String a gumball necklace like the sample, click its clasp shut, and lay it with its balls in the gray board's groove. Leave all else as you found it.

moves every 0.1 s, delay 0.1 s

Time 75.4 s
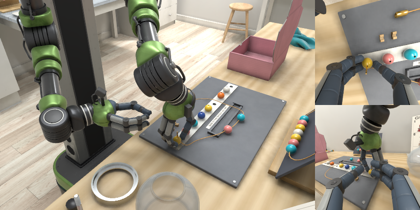C536 R491610387599500484484500401014t500484646i512515646m488515646e405579455 L514625381500600500582500557018t500520645i512484647m488485647e488542453

Lt500493498i500501499m500503498
Lt500494499m500503500
Lt500496499
Lm500503499
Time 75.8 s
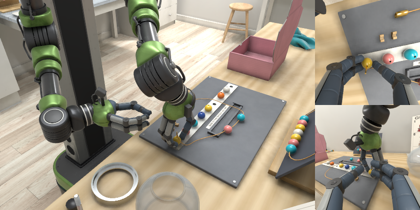C536 R491610387599500484484500401014t500484646i512515646m488515646e405579455 L514625381500600500582500557017t500518645i512484646m488484647e488542453

Lm500504499
hold
hold
hold
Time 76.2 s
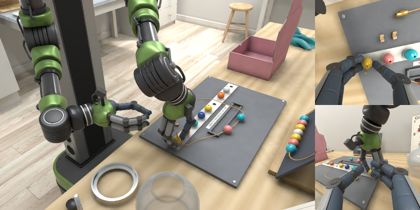C536 R491610387599500484484500401014t500484646i512515646m488515646e405579455 L514625381500600500582500557017t500518645i512484646m488485647e488542453

hold
L500490501
L500479501
L500462501
L501449503
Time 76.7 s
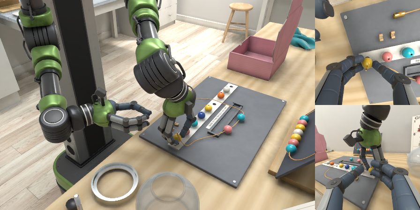C536 R491610387599500484484500401014t500484646i512515646m488515646e405579455 L514621381500600500582500557017t500518645i512484646m488485647e488543454

L507440506m500504498
R502499503 L515439512i500503499
R511497508 L530450519501504500500
R524495515 L543466527501509500500t500496499
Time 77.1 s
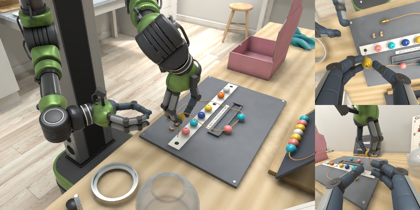C536 R491610387599500484484500401014t500484646i512515646m488515646e405579455 L516603383500600500582500557017t500518645i512484646m488485647e488548458

R538492522 L552479532501515500500
R548490528 L555486534500520500500
R554489531499501500500 L555489534500523500500
R556490532499503500500 L555489534500525500500
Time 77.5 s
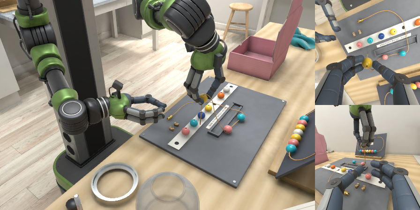C536 R504608394599500484484500401014t500484646i512515646m488515646e402579455 L533595392499600500591500542016t500518645i512484646m488485646e494555465

R558491531500505500500 L554490533500525499500
R558492530500505500500 L553490533500524499500
R560493528500505500500 L549491530500522499500
R560494526500505500500 L544491527500520500500
